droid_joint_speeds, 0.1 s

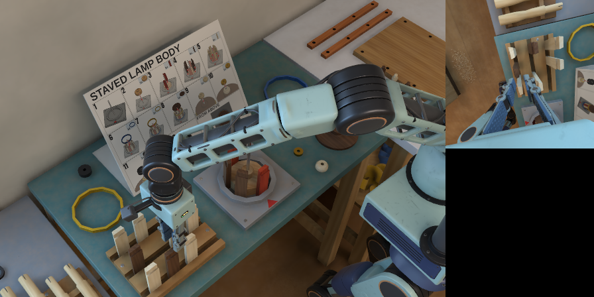R joints -77 48 -24 76 20 60 133, 302 529 955, 0 -1 -100, 99 12 0, 24. Torso joints 394. Base. Camera -230 828 2028, 48 -39 -78, -62 -78 1

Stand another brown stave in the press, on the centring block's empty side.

[-0.01, 0.04, 0.01, -0.06, 0.02, 0.01, 0.10, 0.82, 0.000, 0.000, 0.000, 0.00]
